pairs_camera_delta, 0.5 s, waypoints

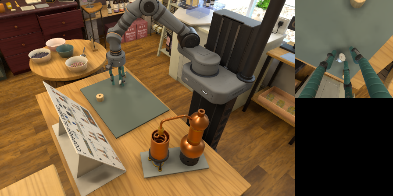R -176 -100 1254, -1 75 66, -93 23 -28, 53. Base. Camera 1641, 1 -74 -67

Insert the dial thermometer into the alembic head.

grip=-43 | base forward=+0 left=+0 turn_left=+0.0
